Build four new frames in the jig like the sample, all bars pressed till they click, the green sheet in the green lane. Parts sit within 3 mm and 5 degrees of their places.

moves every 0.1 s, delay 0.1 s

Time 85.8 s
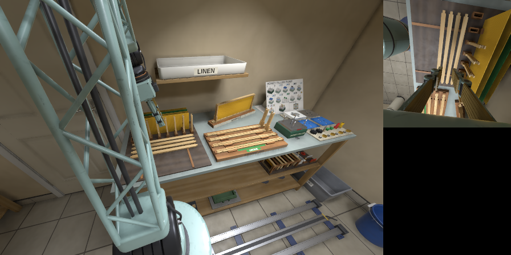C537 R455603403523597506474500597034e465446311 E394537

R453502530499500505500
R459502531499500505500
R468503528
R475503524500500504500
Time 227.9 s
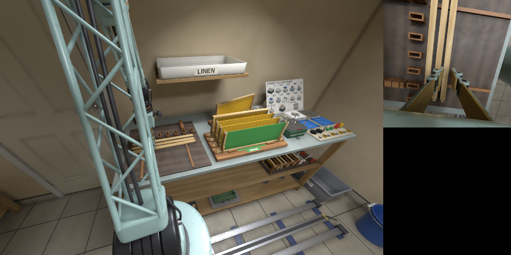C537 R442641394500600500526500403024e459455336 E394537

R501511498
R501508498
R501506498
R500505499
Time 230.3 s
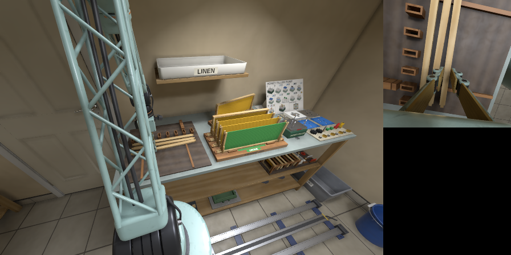C537 R442648393500600500531500405024e457458342 E394537

hold
hold
hold
hold
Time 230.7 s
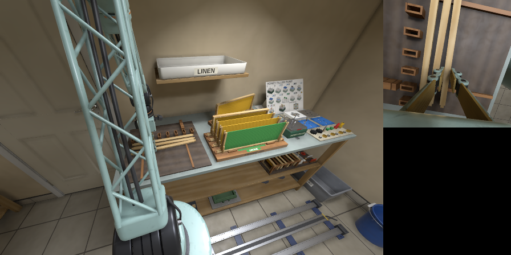C537 R442648393500600500531500405020e457458342 E394537

R500495500
R500486500
R500484500
R500491500
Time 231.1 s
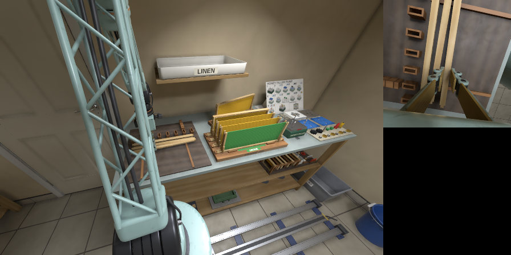C537 R442645393500600500531500405020e458457340 E394537

hold
R500500500
hold
R503494501
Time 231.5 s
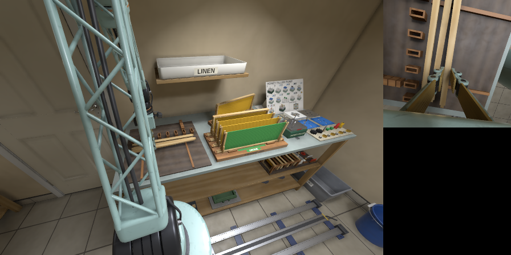C537 R442643393500600500531500405020e459456338 E394537

R509483501
R515469502
R521458503
R525451504500501499500
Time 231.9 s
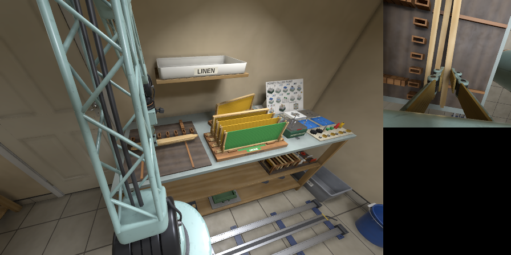C537 R446634394499600500531501405020e462453331 E394537

R528449505
R530449506
R533451506
R537455507499501498500
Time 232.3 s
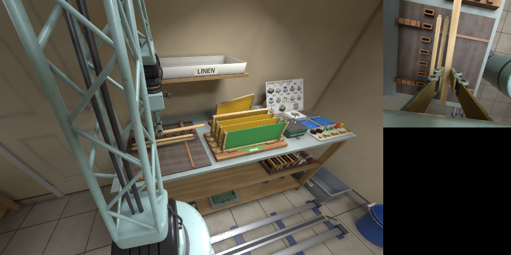C537 R456616396498600501530502405020e471447313 E394537

R542461510
R548470512
R553481512
R556491513
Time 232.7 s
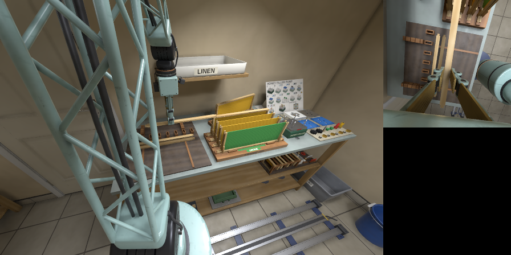C537 R476598400498600501529501404020e477445304 E394537

R558497514500501497500
R559501513
R559503513500501496500
R559503513
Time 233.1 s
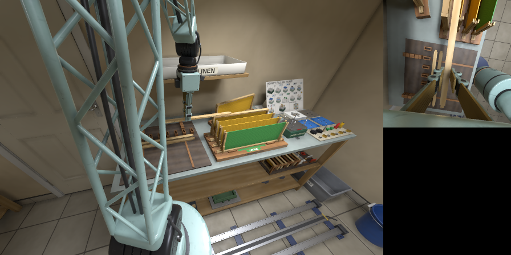C537 R500597405497600500528501404020e483446308 E394537

R559503513
R559502513
R559502513500501497500
R559503513
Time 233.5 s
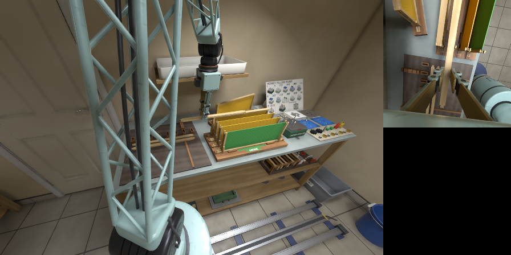C537 R523597410498600500528501404020e491448316 E394537

R559504512
R559504513501501497500
R559504513
R557504513
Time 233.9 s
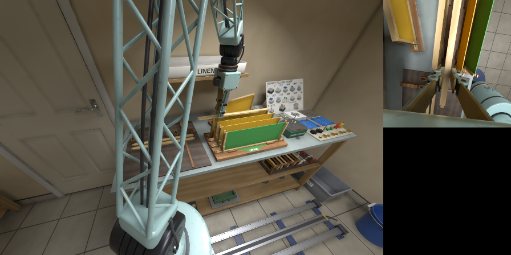C537 R547598416498600500527501404020e501452325 E394537

R554504512
R547504510
R538505508
R527505506
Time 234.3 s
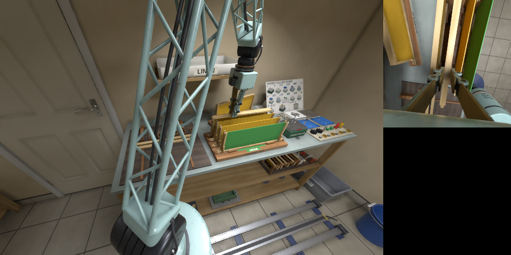C537 R568600420498600500526501404020e513457333 E394537

R517507504
R509506502500501498500
hold
hold
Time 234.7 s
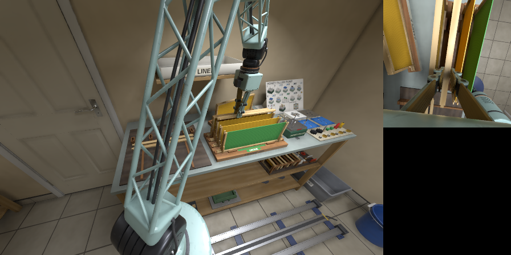C537 R574602421500600500526500403020e517459336 E394537

hold
hold
hold
R500504501
R500508501
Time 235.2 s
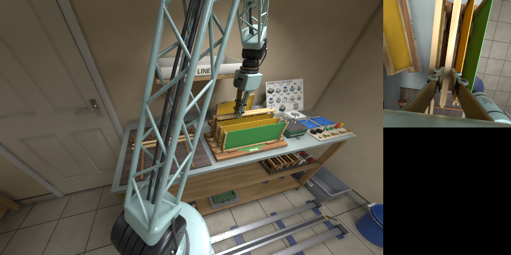C537 R574602422501600500526500403020e517459336 E394537

R500510501
R500509500
R500508500
R500507500
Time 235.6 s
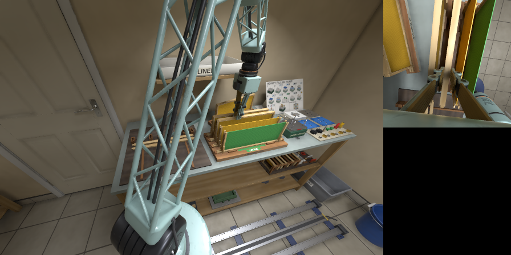C537 R574606422500600500526500403020e518460337 E394537

R500507500
R500507500
R500510500
R500512500
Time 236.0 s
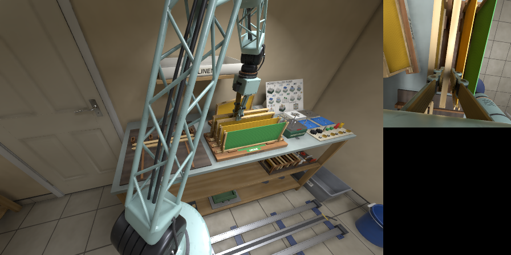C537 R575607422501600500526500403020e518460338 E394537

hold
hold
R499506500
R499501500500500501510
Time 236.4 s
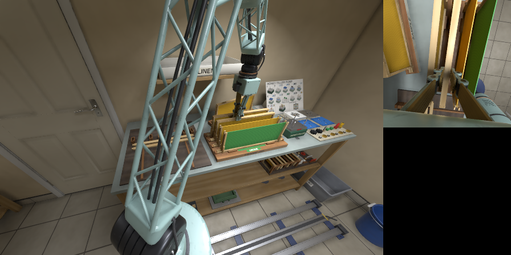C537 R575607422501600501526500403020e519460338 E394537

R499500500500500501504
R499500500
hold
hold
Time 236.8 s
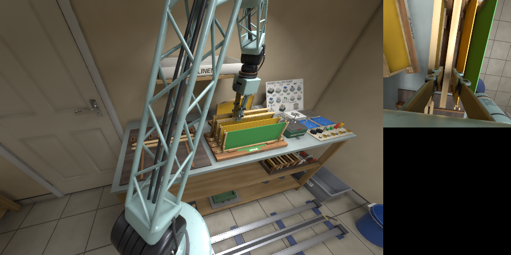C537 R574607422500600501526500403025e518460338 E394537

hold
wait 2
R499491500
R497483499
R487481497
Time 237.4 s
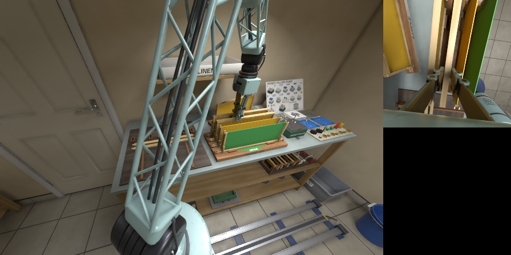C537 R574606422500600500526501403024e518460337 E394537

R475487493
R460493489
R450497486
R445502486
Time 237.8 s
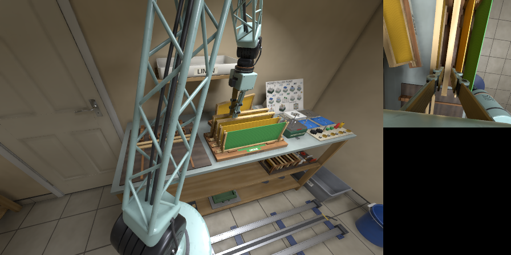C537 R564600419500600501525501403024e511456332 E394537

R444505485
R443507485
R443509486
R444512488
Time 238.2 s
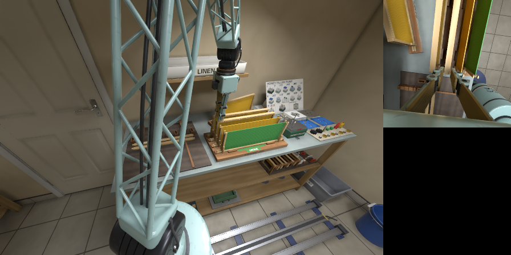C537 R542602413502600501525501403024e499451324 E394537

R445515488
R446518489499500502500
R446519489
R446520490
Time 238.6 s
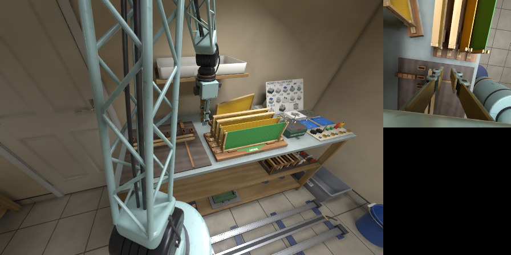C537 R519608408502600501525500403024e490449320 E394537

R446521490
R446521490
R446521490
R446520490
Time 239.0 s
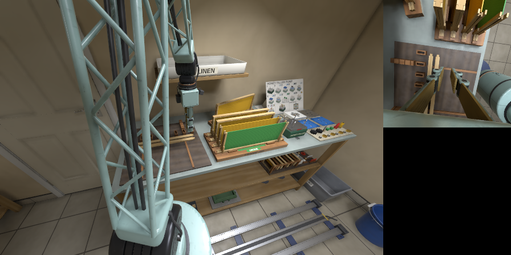C537 R497616404503600500525500403024e483449320 E394537

R446521491
R446521490
R446521491
R446522494
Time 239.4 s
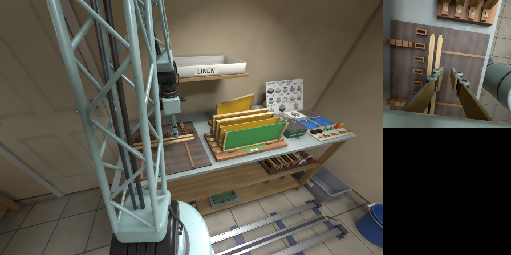C537 R474625399503600500525500403024e475450324 E394537

R447523498
R450522504
R455519508
R463517510
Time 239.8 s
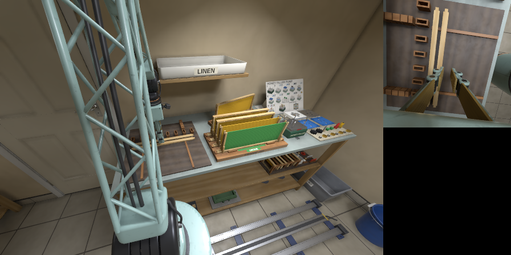C537 R453634398503600500525500403024e465453332 E394537

R472516509
R482513507
R490510505
R496505502
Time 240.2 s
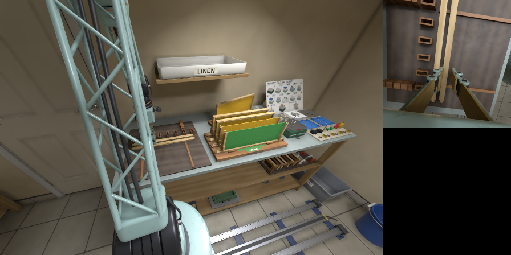C537 R441639401502600500525499403024e458457340 E394537

hold
hold
hold
hold
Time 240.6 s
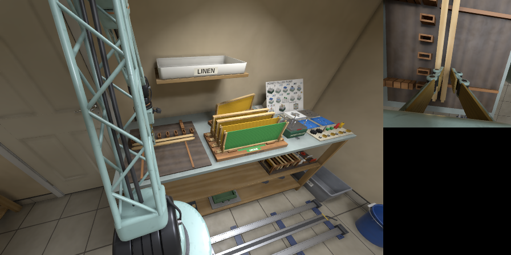C537 R440641402500600500525500403024e457457341 E394537

hold
hold
R500505500
R501510501
R501514501
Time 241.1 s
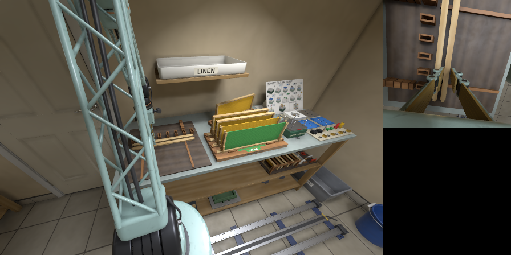C537 R440642402500600500525500403024e457457342 E394537

R500513500
R500510500
R500507500
hold
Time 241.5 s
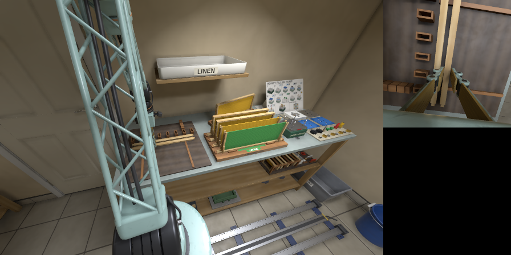C537 R440647402500600500525500403024e456460346 E394537

hold
hold
R500500500500500500485
hold
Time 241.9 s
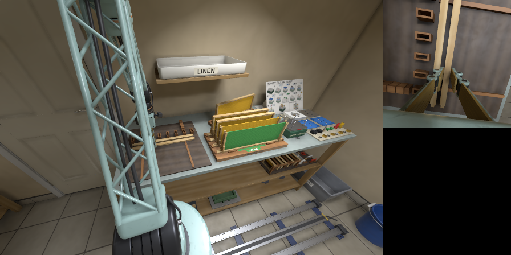C537 R440648402500600500525500403024e456460347 E394537

hold
hold
R500495500
R500486500
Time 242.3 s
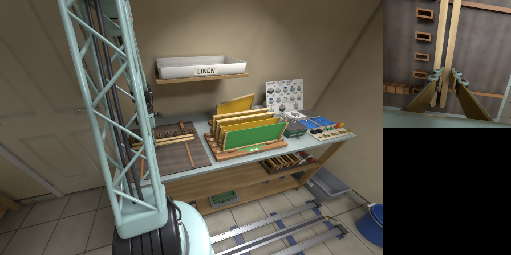C537 R440648402500600500525500403020e456460347 E394537

R500484500
R500491500
hold
R500500500
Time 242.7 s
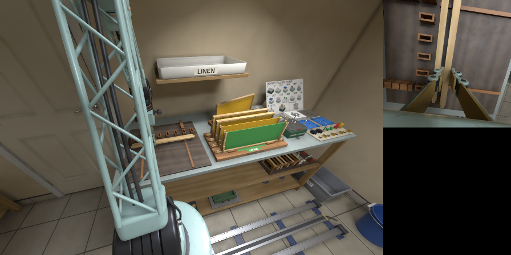C537 R440643402500600500525500403020e457458343 E394537

hold
R503494499
R508485497
R515472494
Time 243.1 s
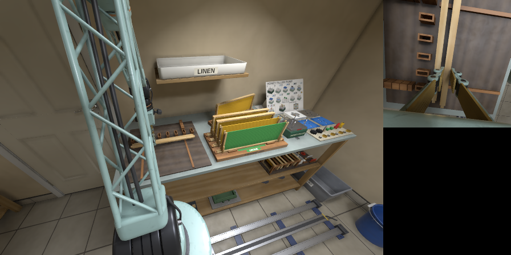C537 R440643402500600500525500403020e458458342 E394537

R521462492500500499500
R526455492
R528453493
R530453494
